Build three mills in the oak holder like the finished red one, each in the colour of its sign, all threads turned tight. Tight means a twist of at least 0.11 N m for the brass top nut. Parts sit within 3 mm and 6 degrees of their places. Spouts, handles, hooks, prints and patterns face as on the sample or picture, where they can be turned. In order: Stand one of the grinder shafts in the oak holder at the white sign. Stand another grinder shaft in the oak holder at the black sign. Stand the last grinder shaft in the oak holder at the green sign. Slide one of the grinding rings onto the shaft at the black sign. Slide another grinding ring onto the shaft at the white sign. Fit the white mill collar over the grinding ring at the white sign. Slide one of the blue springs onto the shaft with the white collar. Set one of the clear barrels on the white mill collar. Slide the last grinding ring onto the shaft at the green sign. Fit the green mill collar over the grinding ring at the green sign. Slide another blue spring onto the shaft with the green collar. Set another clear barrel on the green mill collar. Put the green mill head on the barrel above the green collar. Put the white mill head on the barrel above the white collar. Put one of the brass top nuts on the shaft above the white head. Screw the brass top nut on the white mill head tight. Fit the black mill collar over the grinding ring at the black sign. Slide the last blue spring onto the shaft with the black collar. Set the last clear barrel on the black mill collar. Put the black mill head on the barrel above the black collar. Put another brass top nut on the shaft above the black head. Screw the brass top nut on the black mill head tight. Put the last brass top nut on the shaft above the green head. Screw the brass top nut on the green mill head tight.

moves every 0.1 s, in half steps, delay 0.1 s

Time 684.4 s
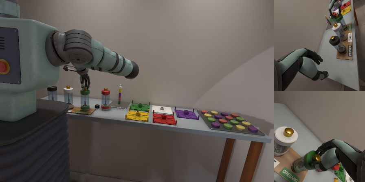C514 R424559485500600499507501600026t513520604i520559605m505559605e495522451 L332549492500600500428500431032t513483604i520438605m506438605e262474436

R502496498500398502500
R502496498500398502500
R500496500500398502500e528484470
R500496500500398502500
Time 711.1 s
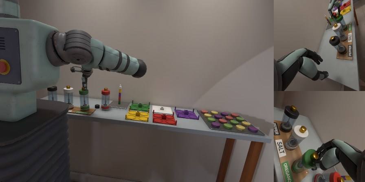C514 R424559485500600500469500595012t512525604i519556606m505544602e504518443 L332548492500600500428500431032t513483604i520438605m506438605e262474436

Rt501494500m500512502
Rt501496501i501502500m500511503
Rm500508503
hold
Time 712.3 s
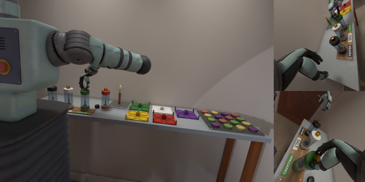C514 R424559485500600500412500548027t512520605i520559606m505559605e508513439 L332548492500600500428500431032t513483604i520438605m506438605e262474436

hold
hold
R501498496498500500500t500503500i500496500m500497500
Rt500506500i500494500m500495500
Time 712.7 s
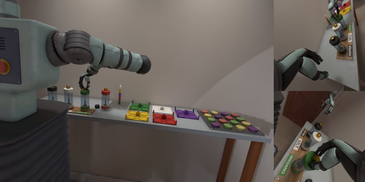C514 R424559485500600500412500547027t512520605i520559606m505559605e508513439 L332548492500600500428500431032t513483604i520438605m506438605e262474436

R502498498i500494500m500495500
R502498498500500498500t500505500i500494500m500495500
Rt501500500i500494500m500495500
Ri500499500m500495500
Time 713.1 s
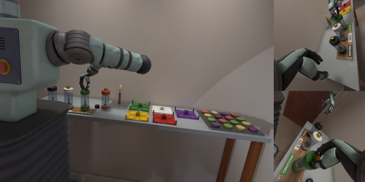C514 R424559485500600499412501547017t513523605i521553606m505553606e508512439 L332548492500600500428500431032t513483604i520438605m506438605e262474436

R500498498t500506498i499496499m500498499
Rt501516496i499494498m500497498
Rt501521494i498491497m500494497
R502498498500504500500t501516495i498492497m500495497
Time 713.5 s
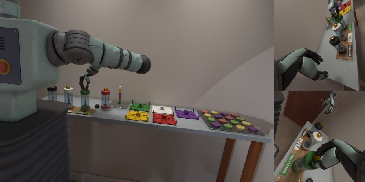C514 R424559485501600499412501547015t513525605i521552606m505552605e508512439 L332548492500600500428500431032t513483604i520438605m506438605e262474436

R500498498500518500500i498491497m500494497
R500498498500534500500e501510496
R500496498502544500500
R502496498502546500500
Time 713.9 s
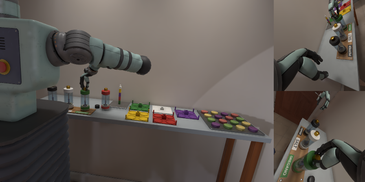C514 R424559485500600499421501562014t511525604i520552606m505553605e508513439 L332548492500600500428500431032t513483604i520438605m506438605e262474436

R502498498500544500500t505515495m499493497
R500496498500540500500
R500496498500526500500t508517495m499491497
Rt508519494i498492497m500490496
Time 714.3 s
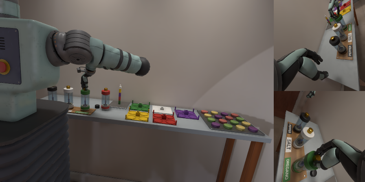C514 R424559485500600500444500583014t508526604i520550605m505554605e507515440 L332548492500600500428500431032t513483604i520438605m506438605e262474436

Rt509520493i498491497m500489496
hold
R502498498500502500500
R502498498500512500500t510520493m499489495
R500498498500522500500
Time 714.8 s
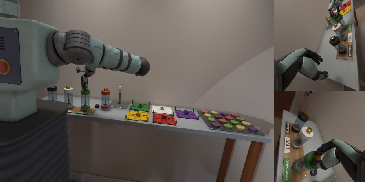C514 R424559485500600499447501585013t509526604i521550605m505554606e507515440 L332548492500600500428500431032t513483604i520438605m506438605e262474436

R500498498500526500500
R502496498500524500500
R502496498502522500500t497507498m500496499
R500496498502518500500t497506498
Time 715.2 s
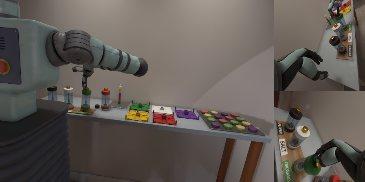C514 R424559485500600500465500594000t517538601i519546604m504544601e505517442 L332548492500600500428500431032t513483604i520438605m506438605e262474436

R500498498500510500500i499495498m500499501
R502498498t498504499i499496499m501500501
Rt498498501i500501500m501504502
Rt498487502i501510501m501512502
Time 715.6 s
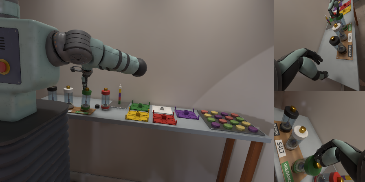C514 R424559485500600500469500595000t515538601i519546604m505544603e504517443 L332548492500600500428500431032t513483604i520438605m506438605e262474436

Rt498479503i501516501m500517502
Rt498479502i501515501m500514501
Rt498482501i500511500
Rt499493500i500504500
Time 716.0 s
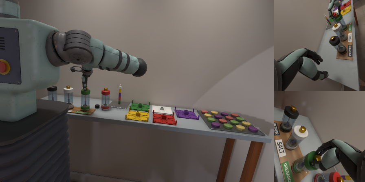C514 R424559485500600500469500595029t513519604i520560605m505560605e504517443 L332548492500600500428500431032t513483604i520438605m506438605e262474436

Rt500499500
hold
hold
hold
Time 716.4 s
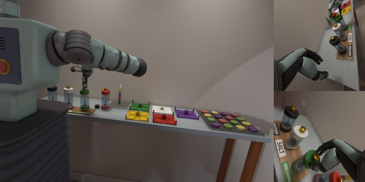C514 R424559485500600500469500595034t512515604i520563605m505562605e504517443 L332548492500600500428500431032t513483604i520438605m506438605e262474436

hold
R500496498
hold
R502496498
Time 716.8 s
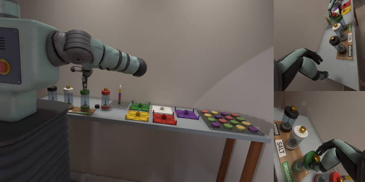C514 R424559485500600500469500595034t513516604i520563605m505562605e504517443 L332548492500600500428500431032t513483604i520438605m506438605e262474436

hold
hold
R499498496500458498500t500503500i500497500m500498500
R499498496500414498500i500499500m500499500
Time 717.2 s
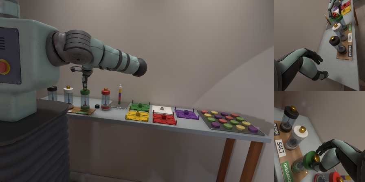C514 R424559485500600499465501594034t513516604i520563605m505562605e504517443 L332548492500600500428500431032t513483604i520438605m506438605e262474436

R502496498500400502500t501509498i500496499m500496499
R502496500500406502500t500501500i500499500m500500501
R500494500503442504500t500506499i500496499m500497499
R500496500500480502500t499498501i500500501m500500501
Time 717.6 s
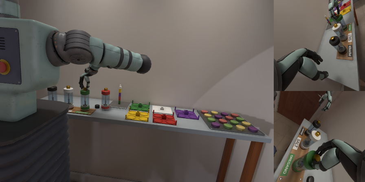C514 R424558485501600500414501550026t513521604i520560605m505560605e508512439 L332548492500600500428500431032t513483604i520438605m506438605e262474436

R500498498500496500500t500502500i500499500m500498499
Rt500497501m500500501
hold
Rt500501500i500498500m500498500
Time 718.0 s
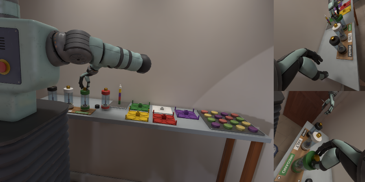C514 R424558485500600500412500547026t513520604i520559605m505559605e508512439 L332548492500600500428500431032t513483604i520438605m506438605e262474436

R502498498t500505500i500496500m500495500
R501500496498500502500t500505500m500495500
Rt500504500i500496500m500495500
R499498496500500500500t500501500i500496500m500495500
Rt500499500i500496500m500500499
